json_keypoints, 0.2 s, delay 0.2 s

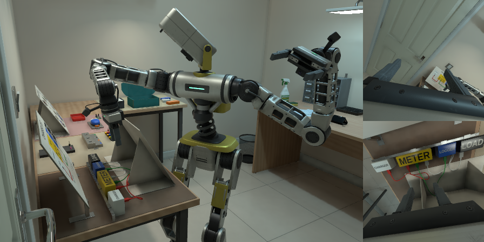R 433 -186 202, -12 7 -99, -53 -85 0, 49. L 339 406 514, 91 -41 -10, -34 -85 40, 110. Base. Camera 1191 522 581, -84 -46 -28, -49 87 2
{"right": {"points": [446.7, -195.4, 320.4, 450.8, -157.3, 201.6, 414.5, -215.7, 201.5]}, "left": {"points": [230.3, 454.8, 526.4, 316.9, 350.2, 539.7, 361.0, 460.9, 487.9]}, "base": [0.0, 0.0, 0.000]}

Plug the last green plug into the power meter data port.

{"done": true}
